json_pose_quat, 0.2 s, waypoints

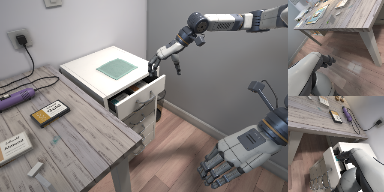R 338 -427 261, 0 0 -100, 98 -17 0, 96, tips 15 -12 123, 21 106 124, 4 106 125, -13 107 122, -28 104 102. L 324 -19 236, 0 0 -100, -100 0 0, 96, tips 15 12 123, 21 -106 124, 4 -106 125, -13 -107 122, -28 -104 102. Camera 569 146 640, -18 -75 -63, -97 24 0
{"right": {"position": [0.338, -0.427, 0.261], "rotation": [0.001, -0.766, -0.643, 0.001], "gripper": 0.096, "thumb": [0.015, -0.012, 0.123], "index": [0.021, 0.106, 0.124], "middle": [0.004, 0.106, 0.125], "ring": [-0.013, 0.107, 0.122], "little": [-0.028, 0.104, 0.102]}, "left": {"position": [0.324, -0.019, 0.236], "rotation": [0.000, 0.707, -0.707, 0.000], "gripper": 0.096, "thumb": [0.015, 0.012, 0.123], "index": [0.021, -0.106, 0.124], "middle": [0.004, -0.106, 0.125], "ring": [-0.013, -0.107, 0.122], "little": [-0.028, -0.104, 0.102]}}

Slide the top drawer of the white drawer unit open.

{"right": {"position": [0.341, -0.432, 0.244], "rotation": [0.001, -0.810, -0.586, 0.001]}}
